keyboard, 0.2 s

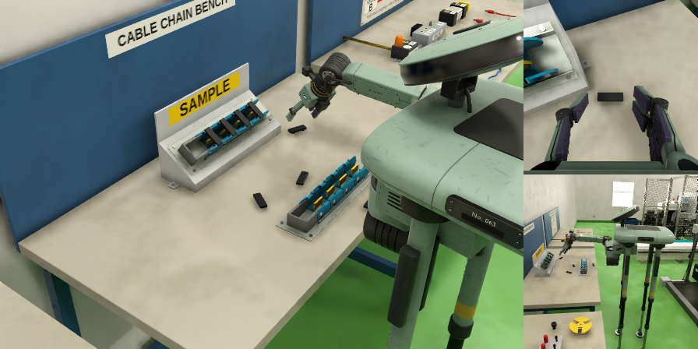R 121 857 1605, -30 80 51, 86 0 50, 72. Base. Camera 930, 0 56 83, 100 0 0

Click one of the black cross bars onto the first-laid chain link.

> a3 f10 w5 k10 l6
